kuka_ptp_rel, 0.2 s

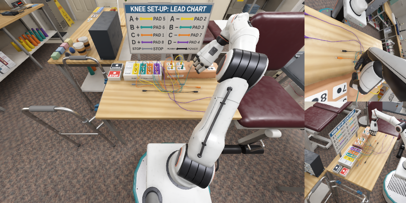R joints 25 37 61 -20 122 149, 658 -186 124, 42 5 -91, -69 67 -28, 2, tips 25 50 154, 25 84 157, 9 62 105, -14 57 94, -31 56 85. Torso joints 329. Base. Head 0 54. Camera 14 155 625, 58 0 -81, 0 -100 0

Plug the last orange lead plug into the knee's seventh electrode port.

PTP_REL {A1 -3.07, A2 0.47, A3 -0.84, A4 -9.13, A5 4.26, A6 -1.99}
GRIP(1.8)
